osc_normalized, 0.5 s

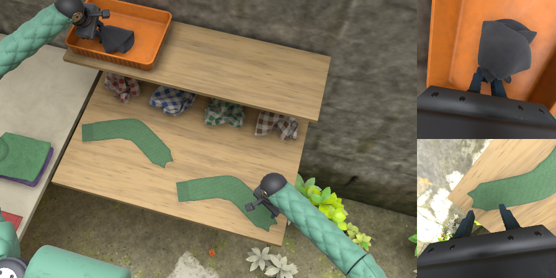R 589 -364 83, 0 -1 -100, 51 86 -1, 56. L 951 347 382, 39 -17 -90, -92 -8 -38, 19. Base. Camera -19 -317 1705, 45 12 -89, 28 -96 1

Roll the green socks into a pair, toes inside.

[0.000, 0.000, 0.000, 0.000, 0.000, 0.000, -0.01, -0.002, 0.032, 0.029, 0.000, 0.000, 0.000, 0.34, 0.000, 0.000, 0.000]
